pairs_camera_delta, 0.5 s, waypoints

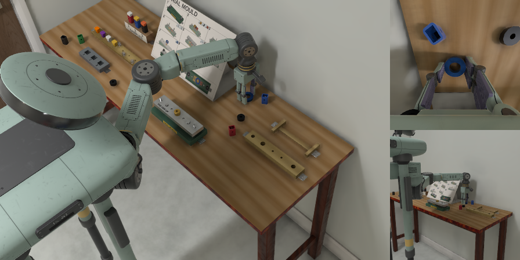R 201 -136 1951, 10 64 76, -75 55 -37, 43. Base. Camera 1437, -9 -64 -76

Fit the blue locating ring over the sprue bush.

position x=-6 y=-20 z=-26 rotation rx=+0.0 ry=+0.0 rz=-0.1 grip=-9 | base forward=+0 left=+0 turn_left=+0.0
